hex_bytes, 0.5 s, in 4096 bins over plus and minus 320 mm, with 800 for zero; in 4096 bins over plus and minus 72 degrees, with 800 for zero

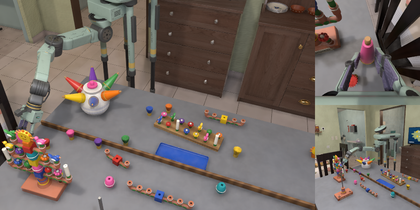R -583 981 864, -33 81 -49, -84 -2 55, 40. Base. Camera 1085, 2 66 75, 100 -3 0

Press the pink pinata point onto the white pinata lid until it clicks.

7067A14A89A66EE4E1B2D800800800
